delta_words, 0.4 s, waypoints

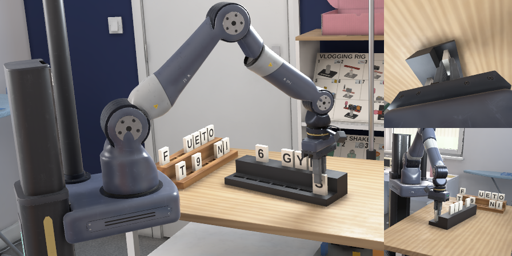R 317 602 1676, 0 100 0, -66 0 -75, 11. Base. Camera 1472, -2 25 97, 100 7 0

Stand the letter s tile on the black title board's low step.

R down 8 close 11 B500500500
